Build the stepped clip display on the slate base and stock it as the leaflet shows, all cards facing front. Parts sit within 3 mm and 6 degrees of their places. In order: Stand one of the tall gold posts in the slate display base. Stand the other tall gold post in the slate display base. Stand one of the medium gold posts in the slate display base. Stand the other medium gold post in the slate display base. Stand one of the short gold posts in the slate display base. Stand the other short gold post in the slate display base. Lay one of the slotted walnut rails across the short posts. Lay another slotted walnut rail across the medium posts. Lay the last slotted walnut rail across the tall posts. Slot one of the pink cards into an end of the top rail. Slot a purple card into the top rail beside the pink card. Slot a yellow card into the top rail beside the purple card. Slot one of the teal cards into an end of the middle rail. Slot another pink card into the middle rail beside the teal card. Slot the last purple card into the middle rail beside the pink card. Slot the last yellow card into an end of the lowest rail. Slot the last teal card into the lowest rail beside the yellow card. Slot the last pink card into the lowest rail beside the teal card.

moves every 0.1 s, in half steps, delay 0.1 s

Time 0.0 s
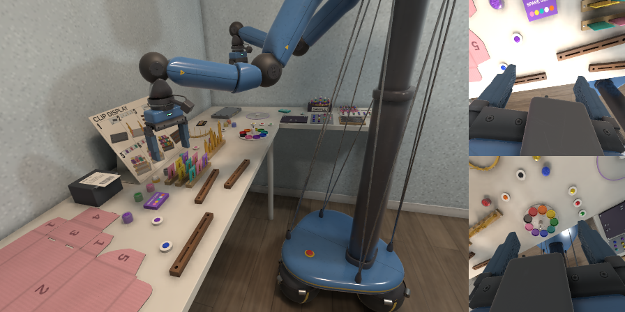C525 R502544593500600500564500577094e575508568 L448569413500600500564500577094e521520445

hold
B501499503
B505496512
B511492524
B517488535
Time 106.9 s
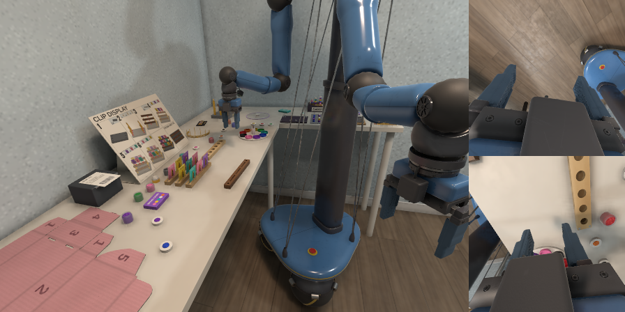C525 R489590521500600501408500539047e552549567 L574583337500600500466500594094e583534416

R507502390498498501503
R507502390
R507502390
R507502390
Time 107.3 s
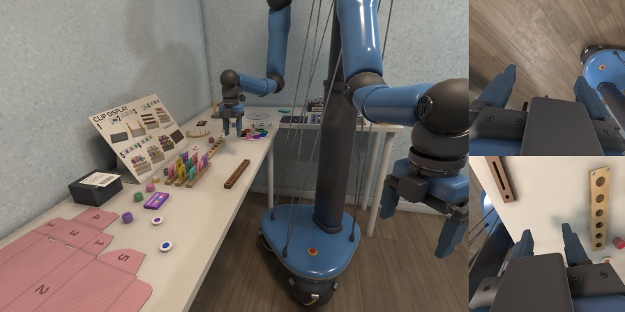C525 R491590498499600501408499539049e543548557 L574583337500600500466500594094e583534416

R507500390
R506502393
R506512399
R505536414
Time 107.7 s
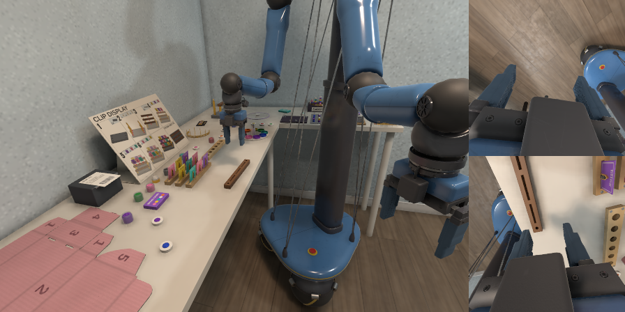C525 R493591474499600500408499539050e535543541 L574583337500600500466500594094e583534416

R503554437
R501554470
R501542491
R500520500
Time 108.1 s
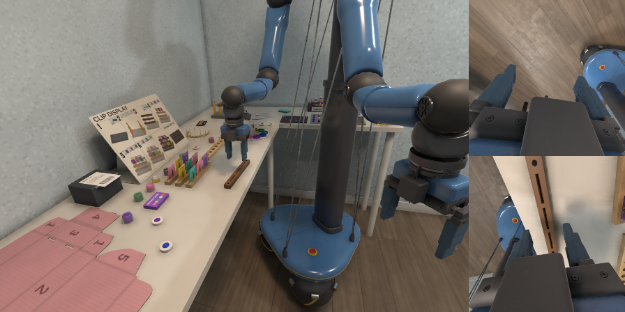C525 R494601460500600501408499539050e532539530 L574583337500600500466500594094e583534416

R498504501
hold
hold
R500528500500500500493
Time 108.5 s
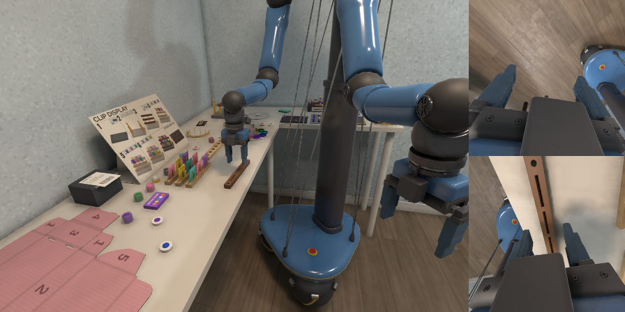C525 R494604460500600500408500539050e532539530 L574583337500600500466500594094e583534416

R500556500500500500487
R501556502
R501542502
R501524502
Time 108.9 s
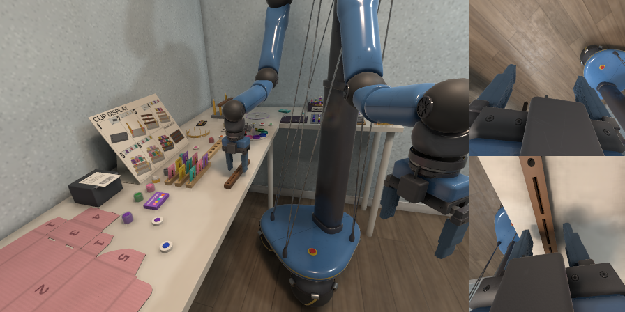C525 R494613460500600500408500539050e531538529 L574583337500600500466500594094e583534416

hold
hold
R500500500499500498475
hold
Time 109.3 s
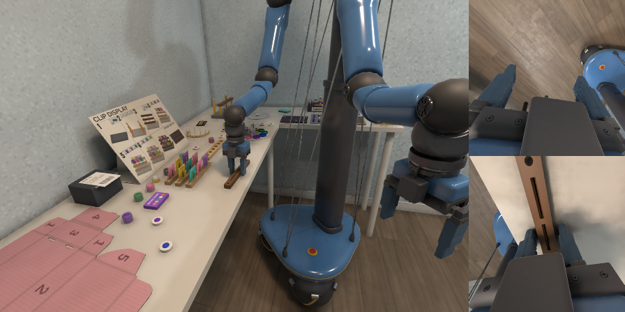C525 R494616460499600500408500539037e531538529 L574583337500600500466500594094e583534416

hold
hold
hold
hold
R500468500
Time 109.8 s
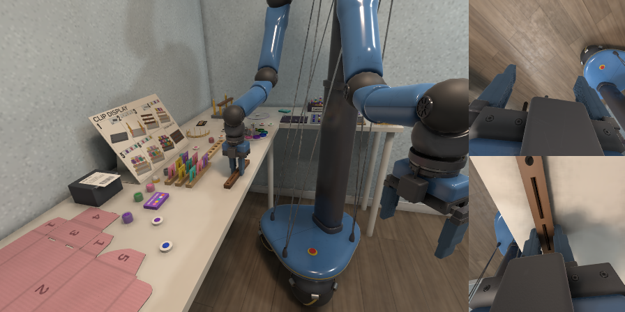C525 R494616460500600500408501539023e531538529 L574583337500600500466500594094e583534416

R500432500
R501410502
R501404513
R495418543
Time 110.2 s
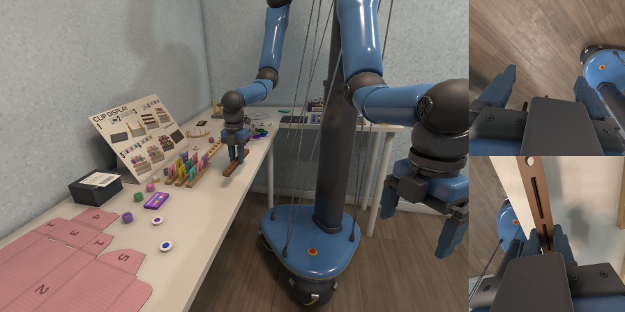C525 R494601460500600499408500538023e532539531 L574583337500600500466500594094e583534416

R491444576
R488468597
R487484606
R486494608
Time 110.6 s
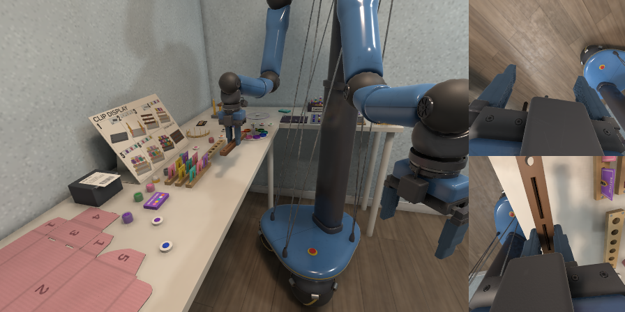C525 R492590477500600499408501539023e535543541 L574583337500600500466500594094e583534416

R486498608503500501500
R488498608
R488498608
R488498608
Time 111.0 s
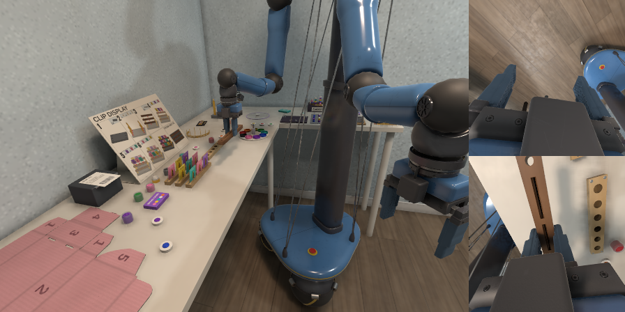C525 R489589501500600499408500538023e541547556 L574583337500600500466500594094e583534416

R487498610
R486498608
R486498608
R488496608
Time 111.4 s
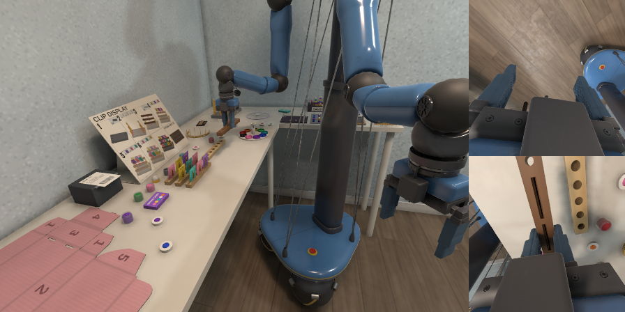C525 R486588524500600499408500538023e550549566 L574583337500600500466500594094e583534416

R488496608
R488496608
R486496608502502499500
R486496608
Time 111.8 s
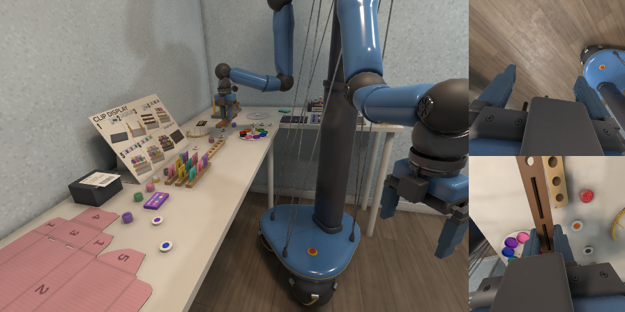C525 R483587548500600499408500539023e557548568 L574583337500600500466500594094e583534416

R486494608
R486494608
R486494608
R486494608
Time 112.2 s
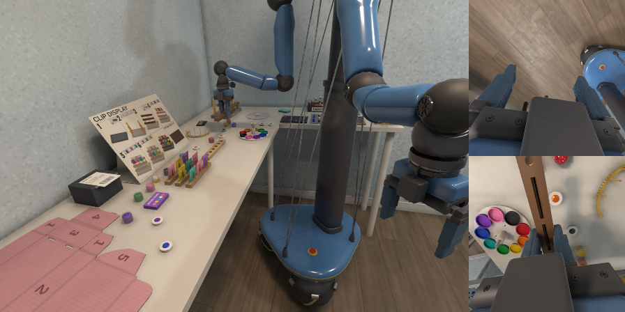C525 R480586571500600499408501539023e557548566 L574583337500600500466500594094e583534416

R487494610
R486494608
R486494608
R486492608
